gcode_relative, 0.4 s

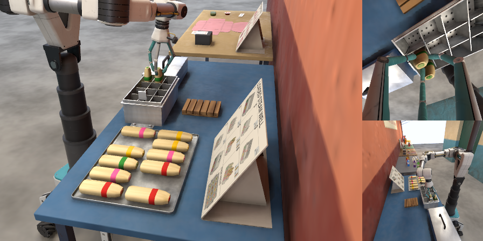R 348 217 148, -13 -3 -99, -69 -72 11, 40, tips 0 -27 198, 22 13 199, -23 13 199. Base. Camera 1107 -1009 689, -41 77 -49, 89 46 -1

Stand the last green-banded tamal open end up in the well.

G91 G1 X9.8 Y-25.1 Z30.1 A0.0 B-1.6 C-1.5 S59.6
M100 (thumb) 0.0 -9.0 1.2
M100 (index) 8.1 4.3 0.1
M100 (middle) -7.9 4.2 0.0
